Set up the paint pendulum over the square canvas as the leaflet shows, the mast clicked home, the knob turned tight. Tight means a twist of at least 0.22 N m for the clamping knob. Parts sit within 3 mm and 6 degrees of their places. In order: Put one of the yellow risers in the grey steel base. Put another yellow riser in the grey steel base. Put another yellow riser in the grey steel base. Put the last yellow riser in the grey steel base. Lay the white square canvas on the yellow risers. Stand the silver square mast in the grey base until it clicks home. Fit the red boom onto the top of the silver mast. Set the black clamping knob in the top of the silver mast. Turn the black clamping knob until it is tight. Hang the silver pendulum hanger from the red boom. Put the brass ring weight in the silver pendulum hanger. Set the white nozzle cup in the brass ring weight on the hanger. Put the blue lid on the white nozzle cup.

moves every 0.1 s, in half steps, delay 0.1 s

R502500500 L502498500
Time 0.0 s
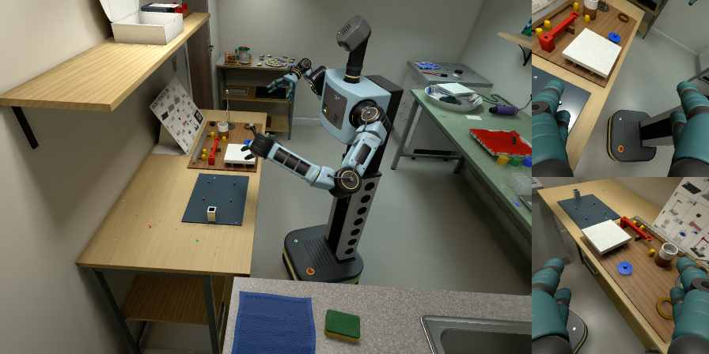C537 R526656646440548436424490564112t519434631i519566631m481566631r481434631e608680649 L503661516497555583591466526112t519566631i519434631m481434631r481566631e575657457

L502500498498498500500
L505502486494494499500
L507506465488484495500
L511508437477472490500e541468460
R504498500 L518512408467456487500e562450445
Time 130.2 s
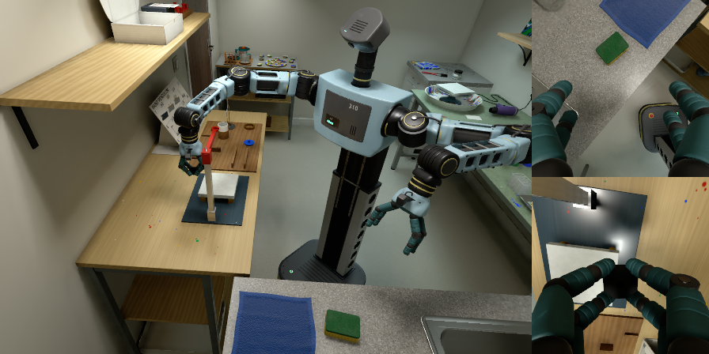C537 R440675493500600500400500491010t519487629i519513629m481513629r481488629e480609558 L591648392466591474440500580099t519558631i519443631m481442631r481558631e681601435

R497502512i501465476m501466476r501535476
R490508523i501465476m501466476r501535476
R474522544i501465477m501466477r501535477
R461532565i501465477m501466477r501535477
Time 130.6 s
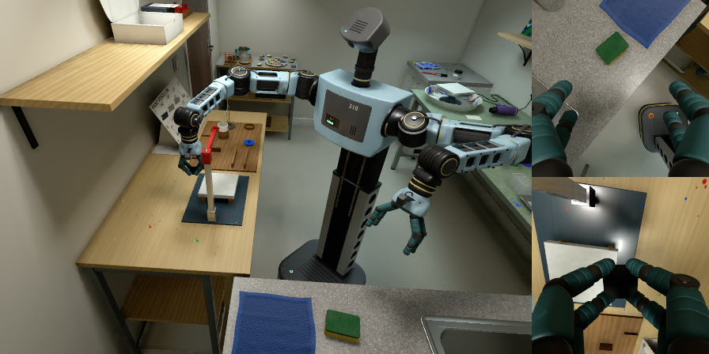C537 R438676496500600500400500491010t519487629i519513629m481513629r481488629e480610559 L591648392466591474440500580099t519558631i519443631m481442631r481558631e681601435

R451542582i501465477m501466477r501535477
R449544587i501465476m501466476r501535476
R456536574i502465476m502466476r502535476
R469526557i502465476m502466476r502535476
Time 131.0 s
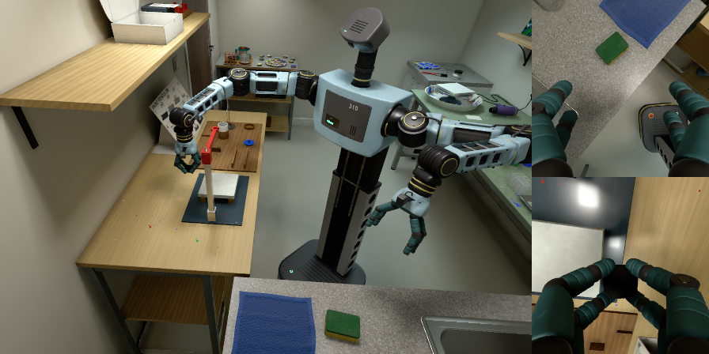C537 R430683508500600500400500491010t519487629i519513629m481513629r481488629e480613565 L591648392466591474440500580099t519558631i519443631m481442631r481558631e681601435

R483514534i502465477m502466477r502535477
Ri502465477m502466477r502535477
Ri502465476m502466476r502535476
Ri502465476m502466476r502535476
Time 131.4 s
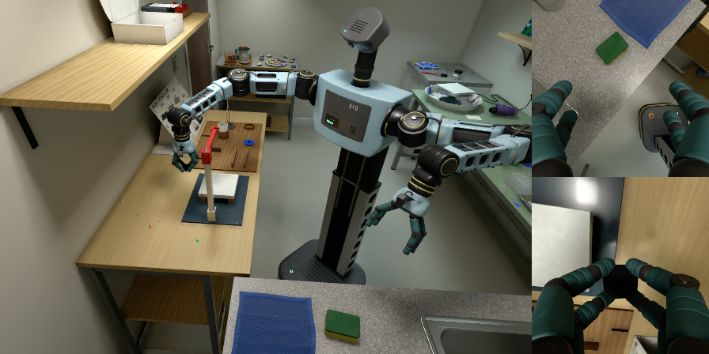C537 R428685512500600500400500491010t519487629i519513629m481513629r481488629e480614566 L591648392466591474440500580099t519558631i519443631m481442631r481558631e681601435

Ri502465476m502466476r502535476
Ri502465477m502466477r502535477
R502496502i502465477m502466477r502535477 L502496502
R502484500i502465476m502466476r502535476e500484494 L502484502e498488496
R502466502i502465476m502466476r502535476e500466494 L502468502e498470496
R502448502i502465476m502466476r502535476e500448494 L502448502e498450496
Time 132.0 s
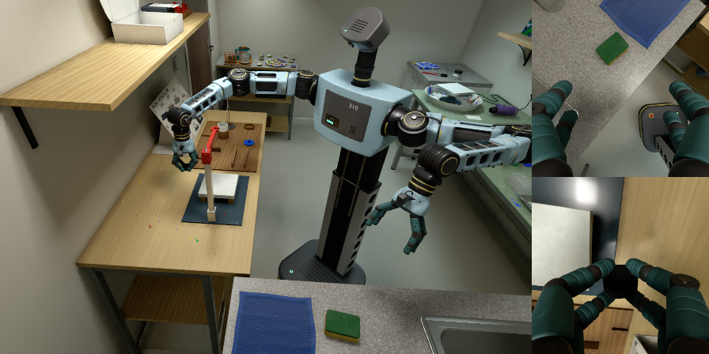C537 R428683512500600500400500491010t519487629i519513629m481513629r481488629e480612566 L591646392466591474440500580099t519558631i519443631m481442631r481558631e681599435

R502434502i502465476m502466476r502535476e500438496 L502434502e498442496
R502426502i502465476m502466476r502535476e500434498 L502426502e498438496
R502428502i502465476m502466476r502535476e500436498 L502428502e498440496
R502432502i502465476m502466476r502535476e500438496 L502432502e498440496
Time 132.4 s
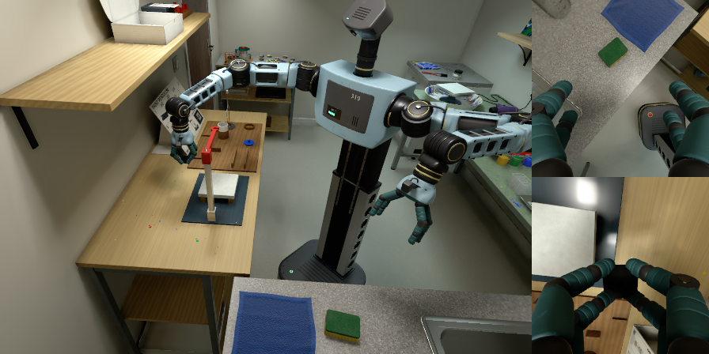C537 R428672512500600500400500491010t519487629i519513629m481513629r481488629e480602567 L591635392466591474440500580099t519558631i519443631m481442631r481558631e681589434

R502440502i502465476m502466476r502535476e500440496 L502442502e498440498
R502454502i502465476m502466476r502535476e500448494 L502456502e498444498
Ri502465476m502466476r502535476 L502474502e498462498
Ri502465476m502466476r502535476
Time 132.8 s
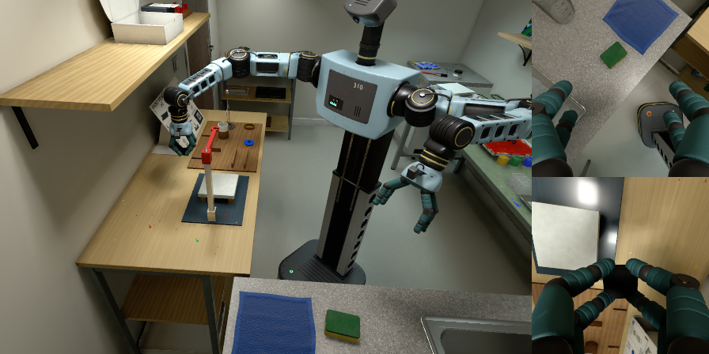C537 R428664512500600500400500491010t519487629i519513629m481513629r481488629e480593566 L591627392466591474440500580099t519558631i519443631m481442631r481558631e681580435

Ri502465476m502466476r502535476
Ri502465476m502466476r502535476
Ri502465476m502466476r502535476
Ri502465476m502466476r502535476
Ri502465476m502466476r502535476
R502494500500500502500t498520490i502465476m502466476r502535476
R504490496500500506500i502465476m502466476r502535476
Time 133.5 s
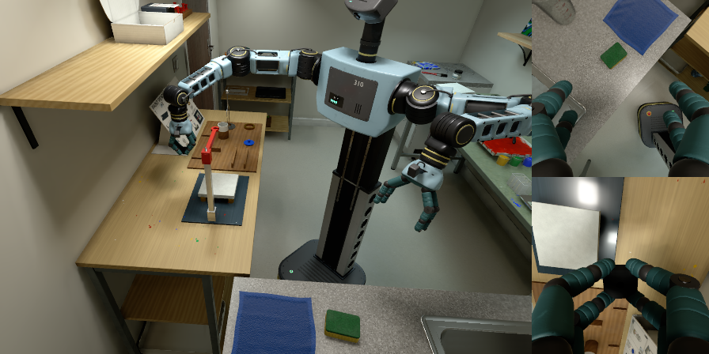C537 R428664512500600500400500491010t519487629i519513629m481513629r481488629e480592566 L591627392466591474440500580099t519558631i519443631m481442631r481558631e681579435

R507482489501502516500i502465476m502466476r502535476
R511472483500502524500i502465476m502466476r502535476
R518454474501502534500i502465476m502466476r502535476
R521436466501504540500i502465476m502466476r502535476
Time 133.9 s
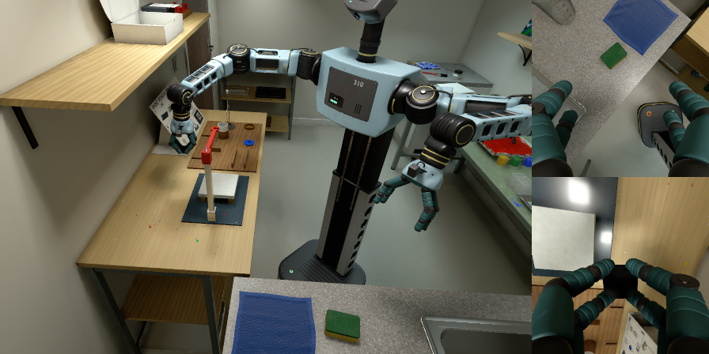C537 R429660510489599501401489492010t519487629i519513629m481513629r481488629e480590570 L591627392466591474440500580099t519558631i519443631m481442631r481558631e681579435

R525416458501504540500i502465476m502466476r502535476
R526396452499506532500i502465476m502466476r502535476
R528384450498506524500i502465476m502466476r502535476
R530376447499508514500i502465476m502466476r502535476
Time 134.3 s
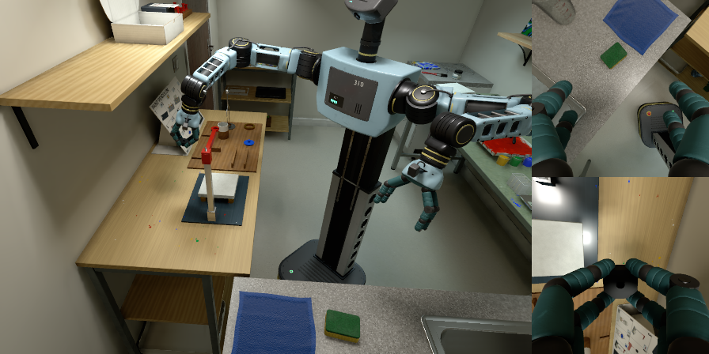C537 R432645502470595501405470495010t519487629i519513629m481513629r481488629e481584571 L591627392466591474440500580099t519558631i519443631m481442631r481558631e681579435

R539384443498508504500i502465476m502466476r502535476
R557400435497508490500i502465476m502466476r502535476
R574428430496508476500i502465476m502466476r502535476
R586456429497508464500i502465476m502466476r502535476e506476429
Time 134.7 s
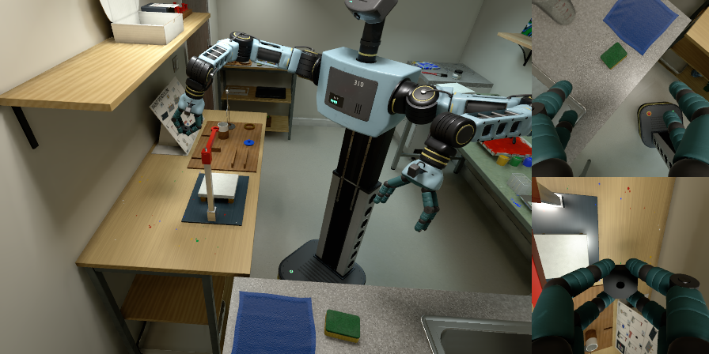C537 R440629492471596501404471500010t519487629i519513629m481513629r481488629e481578564 L591627392466591474440500580099t519558631i519443631m481442631r481558631e681579435

R591480430497508460500i502465476m502466476r502535476
R585494437497506460500i502465476m502466476r502535476
R572500450497506466500i502465476m502466476r502535476
R551502466498504472500i502465476m502466476r502535476
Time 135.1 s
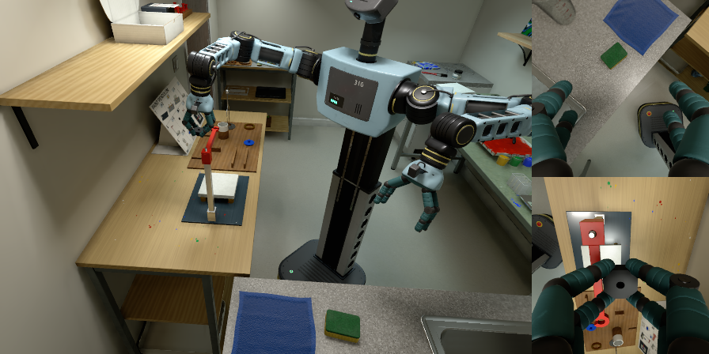C537 R454626481492600501400492504010t519487629i519513629m481513629r481488629e482576554 L591627391466591474440500580099t519558631i519443631m481442631r481558631e681579435

R533500481i502465476m502466476r502535476
Ri502465476m502466476r502535476
Ri502465476m502466476r502535476
R502500504498500498500i502465476m502466476r502535476
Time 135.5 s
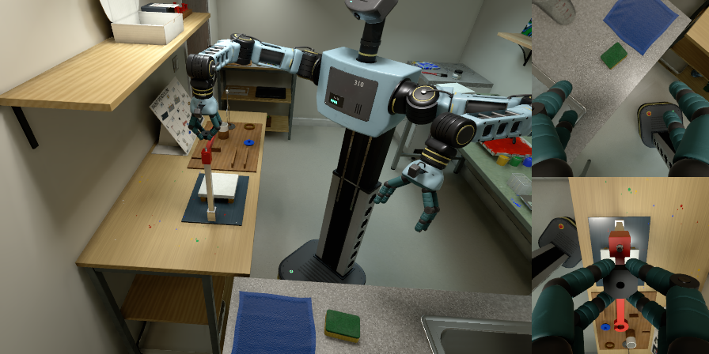C537 R458626478499600500400499505010t519487629i519513629m481513629r481488629e483577551 L591627392466591474440500580099t519558631i519443631m481442631r481558631e681579435

Ri502465476m502466476r502535476
Ri502465476m502466476r502535476
R502500500i502465476m502466476r502535476
R501504492i502465476m502466476r502535476
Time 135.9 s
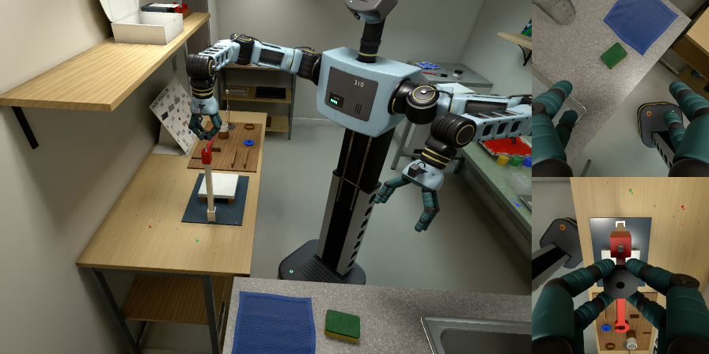C537 R458627478500600500400500505010t519487629i519513629m481513629r481488629e483577551 L591627392466591474440500580099t519558631i519443631m481442631r481558631e681579435

R501510482i502465476m502466476r502535476
R498516474i502465476m502466476r502535476
R498520470i502465476m502466476r502535476
R498520476i502465476m502466476r502535476
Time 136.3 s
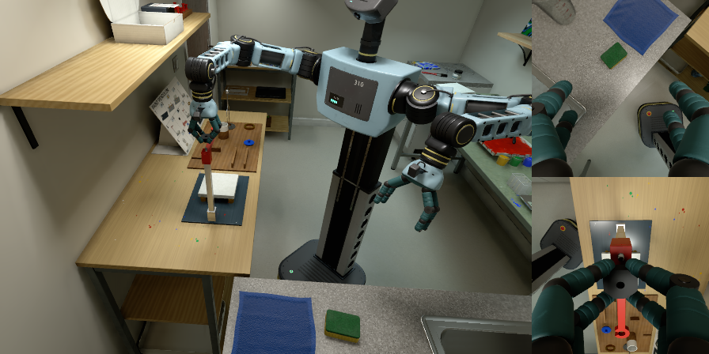C537 R458629474500600500400500505010t519487629i519513629m481513629r481488629e483578547 L591627392466591474440500580099t519558631i519443631m481442631r481558631e681579435

R501522488i502465476m502466476r502535476
R502520498i502465476m502466476r502535476
R500518504i502465476m502466476r502535476
R500514504i502465476m502466476r502535476
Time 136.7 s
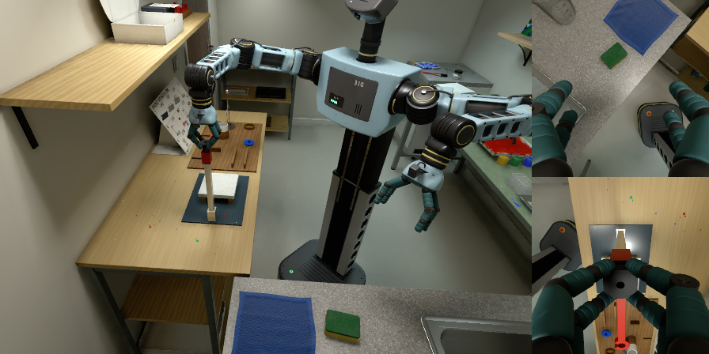C537 R458632472500600500400500505010t519487629i519513629m481513629r481488629e483579545 L591627391466591474440500580099t519558631i519443631m481442631r481558631e681579435

R500512504i502465476m502466476r502535476
Ri502465476m502466476r502535476
Ri502465476m502466476r502535476
Ri502465476m502466476r502535476
